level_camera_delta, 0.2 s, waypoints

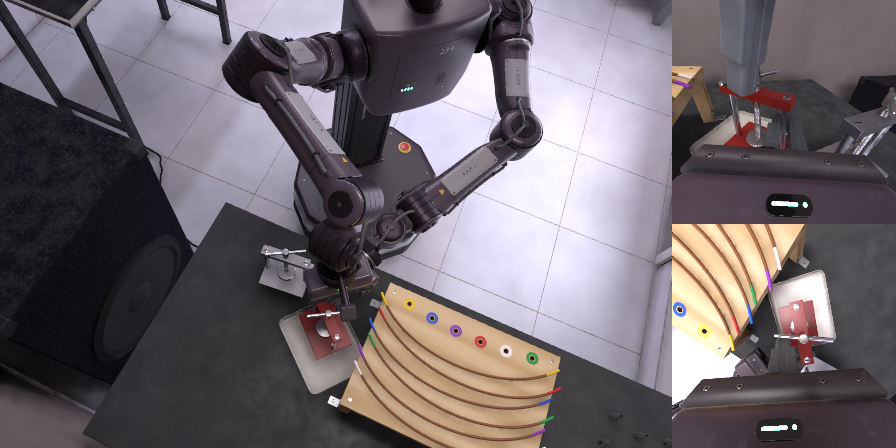R 73 928 274, 12 98 -16, -96 7 -28, 0. L 32 991 294, -69 18 -70, -72 0 70, 10. Camera 1074, 6 90 43, 100 -7 0

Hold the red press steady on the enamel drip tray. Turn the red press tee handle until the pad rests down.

R503500467500500500500 L500500500500500500490
